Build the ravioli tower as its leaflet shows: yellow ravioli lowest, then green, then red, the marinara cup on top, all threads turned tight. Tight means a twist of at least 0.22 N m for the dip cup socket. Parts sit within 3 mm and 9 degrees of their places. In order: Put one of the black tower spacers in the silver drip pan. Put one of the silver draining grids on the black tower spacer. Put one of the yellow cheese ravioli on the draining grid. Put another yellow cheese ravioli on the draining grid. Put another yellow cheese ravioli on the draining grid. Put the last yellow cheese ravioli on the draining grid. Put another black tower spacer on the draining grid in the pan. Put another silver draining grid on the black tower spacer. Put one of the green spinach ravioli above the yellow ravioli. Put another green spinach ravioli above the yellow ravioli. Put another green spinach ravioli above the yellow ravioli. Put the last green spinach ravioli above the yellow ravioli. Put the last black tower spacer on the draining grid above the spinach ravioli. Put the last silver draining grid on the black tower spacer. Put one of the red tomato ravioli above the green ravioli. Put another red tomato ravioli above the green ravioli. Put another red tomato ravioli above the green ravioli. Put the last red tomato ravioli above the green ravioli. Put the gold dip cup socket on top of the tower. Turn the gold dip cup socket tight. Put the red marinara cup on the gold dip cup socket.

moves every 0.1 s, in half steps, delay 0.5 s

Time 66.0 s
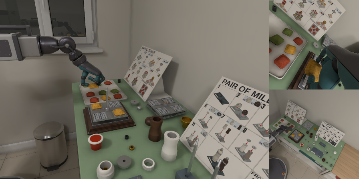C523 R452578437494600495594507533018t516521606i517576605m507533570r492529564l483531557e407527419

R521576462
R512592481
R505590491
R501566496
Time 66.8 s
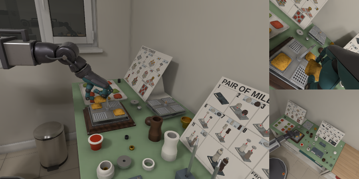C523 R465584407496600496594505534018t516521606i517576605m507533570r492529564l483531557e418532394

R502500499
hold
hold
R499508498501500498500
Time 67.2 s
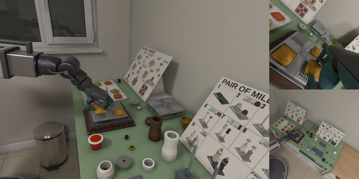C523 R465594407497600495594505533018t516521606i517576605m507533570r492529564l483531557e418540394

R499514498
R498520499
R498524499
R501522498
R502516499t501508498i501493498
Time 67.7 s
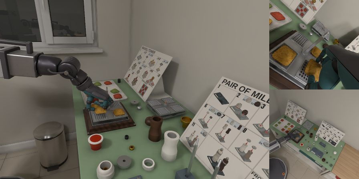C523 R465594407497600495594504533018t516521606i517576605m507533570r492529564l483531557e418540394

R501508498t500503499i500498499r500500499
Rt500499500i500501500r501500500l501500500
Rr499500500l499500500
Rt500499501i500501500r499500500l499500500
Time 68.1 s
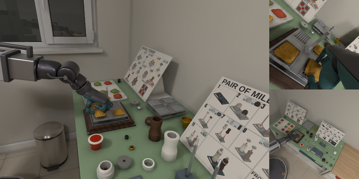C523 R465599407498600495594504533018t516521606i517576605m507533570r492529564l483531557e417544394

Rt500498501i500502500l500500501
Rt499497501i499503501l501500500
Rm500500502r500500501l501500502
Rt500498500i500501500m500501508r500501505l501499505
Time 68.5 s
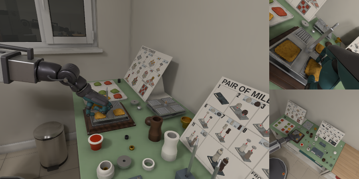C523 R465601407498600495594504533018t516521606i517576604m507533570r493529564l483531556e417546394

Rm500501511r500501506l500500505
Rm500502511l499501507
Rm499503508r500501503l500501505
Rm499503506r500501503l500500506
R502498499r500501503l500500505
R502488499r499501503l500501506
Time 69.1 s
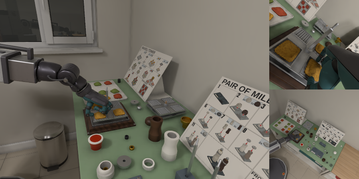C523 R465601407498600495594504533023t516518607i516579605m507533572r492529567l483531558e417546394

R501476498m500500501r499501503l500501502
R499474498500506500500l500501502
R493476496499516502500r500500502l500501502
R475474501499530504500m500500501
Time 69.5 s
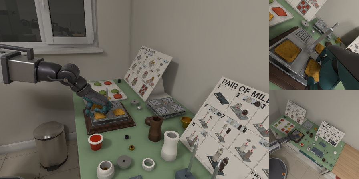C523 R465601407498600495594504533025t516517607i516579605m506536584r492530573l482531565e417546394

R454474509497542503500
R438478534496550505500
R432484563496556507500l501500500
R442496591494556505500
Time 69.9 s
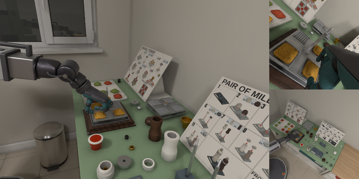C523 R464596407498600495595504532025t516517607i516579605m506536586r491532577l482532569e416542394

R462508610494552505500
R484516620496548505500
R504520622496544505500
R523522621496538505500
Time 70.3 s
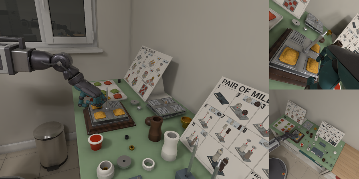C523 R455591410494600496600507503025t516517607i516579605m506536587r491532578l481532571e407537403

R538524619498534506500
R549524610499532504500
R553524597499530504500
R547520574499526504500
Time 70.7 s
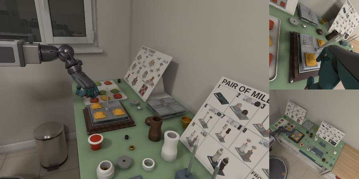C523 R446592432489599496593509464025t516517607i516579605m506536587r491532578l482532570e402537430

R537516550499520502500
R520516523500512500500
R507518504
hold
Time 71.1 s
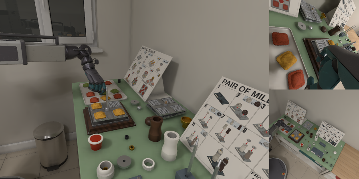C523 R453597458485599497579510439025t516517607i516579605m506536587r491532578l482532570e416542460

R501502496502500501500
hold
hold
R502508499
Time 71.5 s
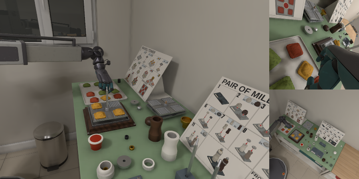C523 R461601471484599498568510427025t516517607i516579605m506536587r491532578l482532570e428545474

R502518499
R502528499
R502534499
R502532499
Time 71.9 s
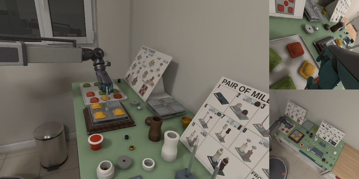C523 R461603471483599499568511427025t516517607i516579605m506536587r491532578l482532570e428547474

R502522499
R501510498
hold
Rt500502499i500499501
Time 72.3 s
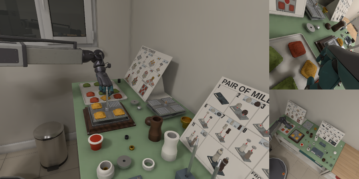C523 R461606471483599499568511427025t516517607i516579605m506536587r491532578l482532570e428550474

Rt500504498i500495501
hold
Rt500501499i500500501
Rt500504500i500496499m500500499r500499498l501500499
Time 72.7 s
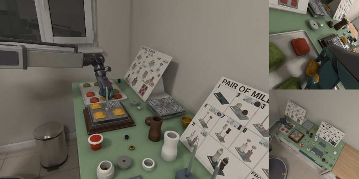C523 R461611471483599499568511427025t516517607i516579604m506536587r491532578l482532570e428554474

Rt500508498i501492497m501498496r500499496l501499497
Rt501511497i502489496l502499496
Rt501508499i501492498m500498496r500499496l502499496
Rt501503500i500498500m500498496r500499496l502499496
Rm500499496r500499496l501500497
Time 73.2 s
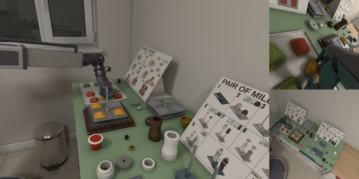C523 R461611471484599499568510427022t516520606i516578605m506536587r491532578l482532570e428554474

Rr500499496
hold
hold
hold
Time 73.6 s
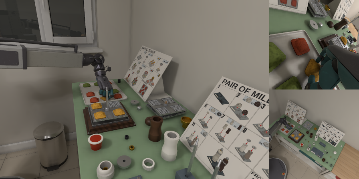C523 R461611471484599499568511427018t516522605i517575604m507534583r492530575l483531566e428554474

hold
hold
hold
Rl500501502
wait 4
R502500499
hold
Rt501504499i500496500
hold
R501500498
hold
Rt501504499i500496499
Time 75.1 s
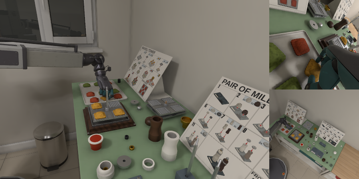C523 R461610471483599499568511427018t516521605i517575604m507533579r492529571l483531564e428554474

hold
Rt501503499i500497499r500500499
Rt500501500i500499500r500500499l500500501
Rt500499501i500501500r500500499l500500499
Rr500500499l501500500
Rt500498501i500501500r500499500l501500500
Ri500502500r500500501l500500501
Rt499496501i499504500r499500500
R502500499t499497501r500500499
Rr500500499
Rm500501503r500501502l500501502
R501498498t500499500m500502505r500501503l500500504
R501494498m500502506l500500505
R501488498r500501503l500500504
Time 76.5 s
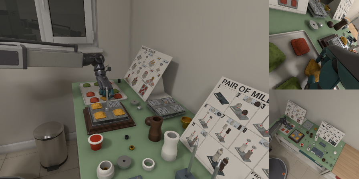C523 R461610471483599499568511427020t516520606i516577605m507533579r492529572l482531564e428553474

R501474498m500501503r500501503
R501462498l500501502
R501466498l500501502
R501480498
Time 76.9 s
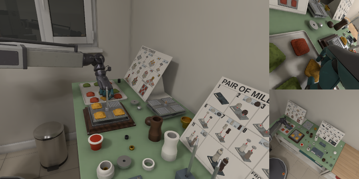C523 R461610471483599499568511427024t516518606i516580605m507535583r492530574l482531566e428553474

hold
hold
R502498499
R502494501
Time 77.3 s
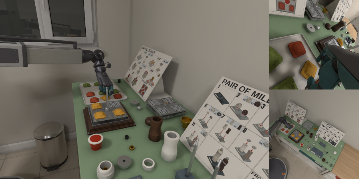C523 R461604471483599499568511427025t516517606i516580605m507536586r492531578l482532569e428549474

R500494500
R501500498498500501500
R501504498
hold
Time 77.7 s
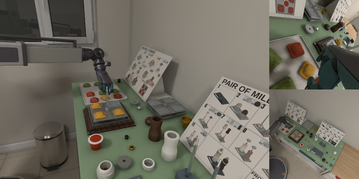C523 R461603471483599499568511427025t516517606i516580605m507536586r492531578l482532570e428547474

R501502498
hold
hold
R502508499
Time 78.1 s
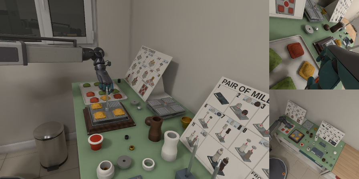C523 R461602471483598498568510427025t516517606i516580605m507536586r492531578l482532570e428546475

R501518498502498499500
R501528498
R501534498
R502530499
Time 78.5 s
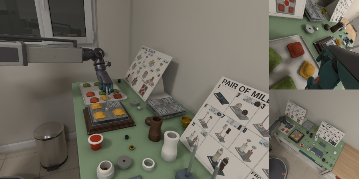C523 R461603471483598498568510427025t516517606i516580605m507536586r492531578l482532570e428547475

R501520498
R501512498
hold
Ri500500501
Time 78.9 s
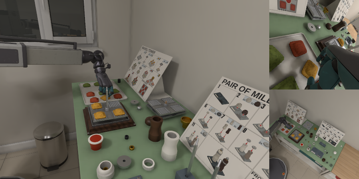C523 R461607471483599499569511428025t516517606i516580605m507536586r492531578l482532570e428550474

hold
Rt501502500i500498501
Rt501504498i501495500
Rt501504498
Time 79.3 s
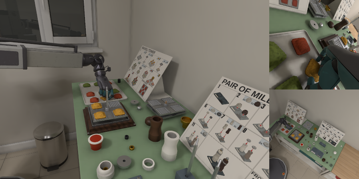C523 R461611471484599499568510428025t516517606i516579604m507536586r492531578l482532570e428554474

Rt500501499i500499500
Rt500503500i501496499m500500499r500500499l501500499
Rt500507499i501492498m500499496r500499496l501499497
Rt500510498i501489497m500498496l502499496
Rm500498496r500499496l502499496
Rt501511497i502490498m500498496r500499496l502500496
Rt501512496i501491498m500498496r500499496l501500496
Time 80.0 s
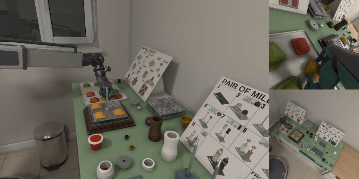C523 R461611471484599499568510428022t517520606i516578605m507536586r492531578l482532570e428554474

Rm500499496r500499496l501499496
R501500498m500499496r500499496l501499496
R501490498m500499496r500499496l501500496
R501478498m500499496r500499496
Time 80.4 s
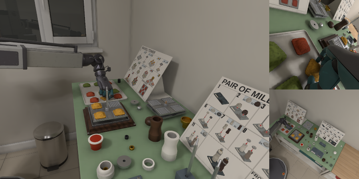C523 R461611471484599499568510428020t516520606i517575604m507534583r492530575l483531566e428554474

R504474495500496500500m500499496r500499496
R505474489500488500500m500500497r500500496l500500498
R513474477501478498500
R520474460501468498500t501510497m500501498
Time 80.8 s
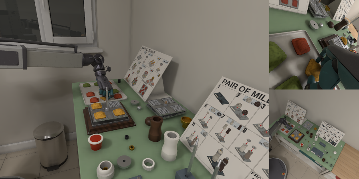C523 R461611471484599499569510428018t516520606i517575604m507533578r492529570l484530561e428554474

R526470445499456498500
R531468436499448496500m500501498r499501498
R529466436499444496500
R529468436499444496500
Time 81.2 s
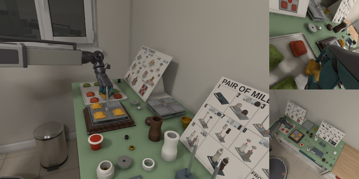C523 R461606470484599498572510431017t516521606i517576605m507531573r492528566l484531558e427550473

R529472438501444496500
R529474438501444496500
R527478437500444494500
R525486443499448496500t501508497i501492498r500500498
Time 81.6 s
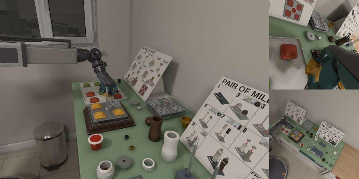C523 R467600459487599493590509456017t516521606i517576605m507532571r492528565l483530556e426544458

R520494454499458496500t501505498i501494499
R513500470501472498500t500495501i499502503m499504517r499502513l499502515
Rt500496502i500501503
R501502496500498500500t500500502i500498502l499502512
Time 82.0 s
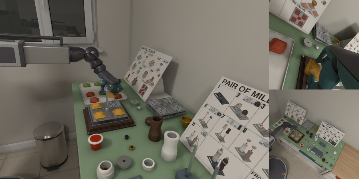C523 R473593446493599488600506498010t517526605i517571603m507533570r492529565l483531556e426539438

Rt500503501r500501503
R501500498t500504500i500496500
Rt500505500i501496500
Rt500503500i501495499
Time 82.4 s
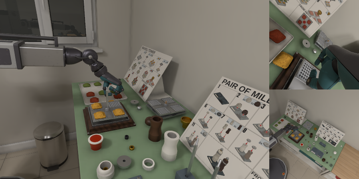C523 R477591436500599486596504529000t518533602i518563602m507533573r492529567l483530559e428538424

Rt500502500i501495499
Rt500502500i500495499
Rt500503500i500495499
Rt500501500i500501500
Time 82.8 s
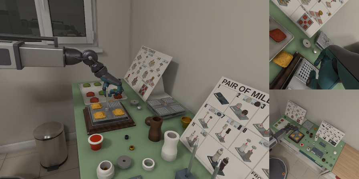C523 R477592436501599486595504530001t518533604i519562604m506536587r491531578l482532570e428539423

R498504508t500496499i499508501
R494510519498498501500t500492501i498512502
R490518543491496502500t500489500i498512501
R483528566487494500500t499489501i498511501
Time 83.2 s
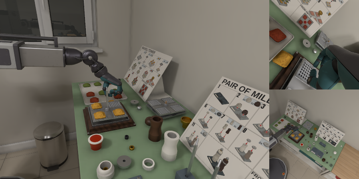C523 R477592436500599486595504530000t518536604i520556604m506537587r491531578l482532570e428539423

R479532573487492500500t499489501i499511500
R482530563487494500500t499490502i499511500
R488528540491496502500
R495524517i499504500
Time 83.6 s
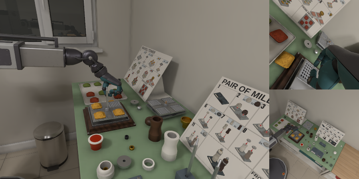C523 R476593438500599485595504530000t518534604i519561604m506537587r491531578l482532570e428539425

R499516504
hold
hold
R503510497
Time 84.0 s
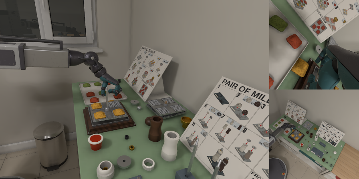C523 R472599452501597475594508534020t517521606i517575605m506537587r491531578l482532570e425544441

R503520497
R502530499
R502534499
R502530499
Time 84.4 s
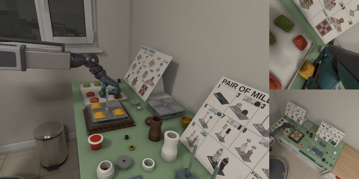C523 R472603455500597474593509535025t516517606i516579605m506537587r491531578l482532570e425547443

R502522499
R501512498
R501504498
hold
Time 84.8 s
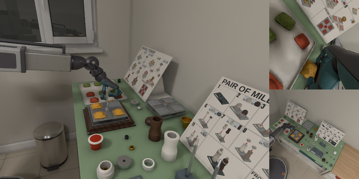C523 R472607455500597474593509535025t516517606i516579605m506537587r491531578l482532570e425551443

Rt500503499i500496500
Rt500504498i500495500
Rt500501500i500499500
Rt500503500i501496499m500499499r500500498l501500500
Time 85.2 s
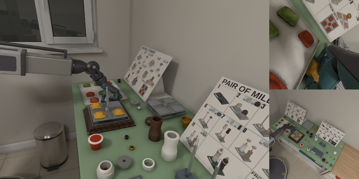C523 R472612455500597474593509535025t516517606i516579605m506537587r491531578l482532570e426555443

Rt500504500i501494498m501498496r500499496l501500497
Rt500505499l501499496
Rt501506499i501494498m501498496r500499496l501499496
Rt501507499i501493499m500498496r500499496l501499496
Rt501508498i501492498m500498496r500499496
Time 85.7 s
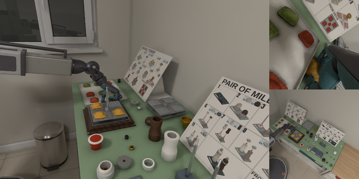C523 R472611455500597474593509535023t516519606i516579606m506537587r491531578l482532570e426555443

R501496496m500499496r500499496l501500497
R502486494t500509498i501491498m500499496r500499496l501500497
R504470493500502500500t500510497i501490497m500499496r500499496l501500497
R504456495500506500500t500511497m500499496r500499496l501500497
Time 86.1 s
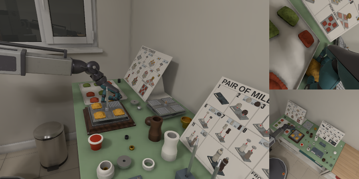C523 R472611455500597474593509535021t516519606i516577605m507534582r491530574l482531566e426555444

R503450497501518498500t501512496i502489497m500500496r500500496
R502454499503538497500
R505462497506552495500m500500497r500500497l500500498
R507474492506560495500
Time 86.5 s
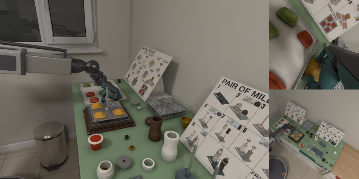C523 R472610454500597474593509535020t517519606i516577605m507533577r492529570l483531561e426554443

R506484487506562495500m500500497r500500497
R507490483504562495500
R509492478504562495500
R510492472506562495500
